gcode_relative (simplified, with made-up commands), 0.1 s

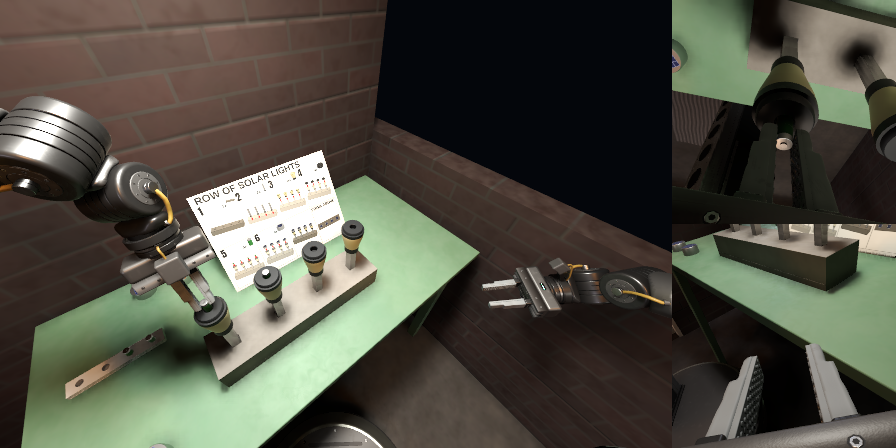R 426 -399 98, 7 95 -32, 100 -4 8, 35. L 341 230 264, -24 -21 -95, 59 -81 3, 13. Base. Camera 131 -2 660, 70 -1 -71, -2 -100 0

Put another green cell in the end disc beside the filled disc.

T2 G91 G1 X0.1 Y0.4 Z-2.2 A0.0 B0.0 C0.0 S0.0
